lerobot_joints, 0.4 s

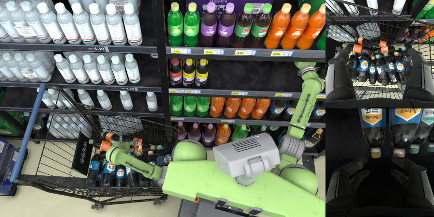R joints 9 23 62 33 57 -43 -119, 839 -210 1272, 96 28 -1, -28 96 0, 55, tips 19 -36 147, 18 35 147, -18 35 147, -18 -35 146. L joints 91 5 12 116 106 -159 101, 208 585 953, 53 16 -83, 21 -98 -6, 126, tips 18 74 147, 18 -74 147, -18 -74 147, -18 74 147. Torso joints 716. Base. Camera -257 151 2432, 44 17 -88, 27 -96 -5
{"right_j1.pos": 9.2, "right_j2.pos": 22.5, "right_j3.pos": 62.0, "right_j4.pos": 32.8, "right_j5.pos": 57.2, "right_j6.pos": -43.1, "right_j7.pos": -118.6, "right_grip.pos": 44, "right_thumb_x.pos": 18.6, "right_thumb_y.pos": -35.8, "right_thumb_z.pos": 146.7, "right_index_x.pos": 18.4, "right_index_y.pos": 35.5, "right_index_z.pos": 146.8, "right_middle_x.pos": -18.4, "right_middle_y.pos": 35.1, "right_middle_z.pos": 146.5, "right_ring_x.pos": -18.4, "right_ring_y.pos": -35.4, "right_ring_z.pos": 146.3, "left_j1.pos": 91.1, "left_j2.pos": 4.9, "left_j3.pos": 11.7, "left_j4.pos": 115.7, "left_j5.pos": 106.1, "left_j6.pos": -159.0, "left_j7.pos": 100.8, "left_grip.pos": 100, "left_thumb_x.pos": 18.4, "left_thumb_y.pos": 74.0, "left_thumb_z.pos": 146.6, "left_index_x.pos": 18.4, "left_index_y.pos": -74.1, "left_index_z.pos": 146.5, "left_middle_x.pos": -18.4, "left_middle_y.pos": -74.1, "left_middle_z.pos": 146.5, "left_ring_x.pos": -18.4, "left_ring_y.pos": 74.1, "left_ring_z.pos": 146.5, "t1.pos": 716.3, "forward.pos": 0.0, "left.pos": 0.0, "turn_left.pos": 0.0}

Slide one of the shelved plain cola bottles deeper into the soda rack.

{"right_j1.pos": 4.5, "right_j2.pos": 18.3, "right_j3.pos": 66.3, "right_j4.pos": 33.0, "right_j5.pos": 51.7, "right_j6.pos": -41.0, "right_j7.pos": -115.1, "right_grip.pos": 44, "right_thumb_x.pos": 18.6, "right_thumb_y.pos": -35.9, "right_thumb_z.pos": 146.7, "right_index_x.pos": 18.4, "right_index_y.pos": 36.0, "right_index_z.pos": 146.6, "right_middle_x.pos": -18.4, "right_middle_y.pos": 34.7, "right_middle_z.pos": 146.4, "right_ring_x.pos": -18.4, "right_ring_y.pos": -35.6, "right_ring_z.pos": 146.3, "left_j1.pos": 91.0, "left_j2.pos": 5.0, "left_j3.pos": 11.1, "left_j4.pos": 116.0, "left_j5.pos": 105.4, "left_j6.pos": -158.3, "left_j7.pos": 100.0, "left_grip.pos": 100, "left_thumb_x.pos": 18.4, "left_thumb_y.pos": 74.0, "left_thumb_z.pos": 146.6, "left_index_x.pos": 18.4, "left_index_y.pos": -74.1, "left_index_z.pos": 146.5, "left_middle_x.pos": -18.4, "left_middle_y.pos": -74.1, "left_middle_z.pos": 146.5, "left_ring_x.pos": -18.4, "left_ring_y.pos": 74.1, "left_ring_z.pos": 146.5, "t1.pos": 718.2, "forward.pos": 0.0, "left.pos": 0.1, "turn_left.pos": 0.0}
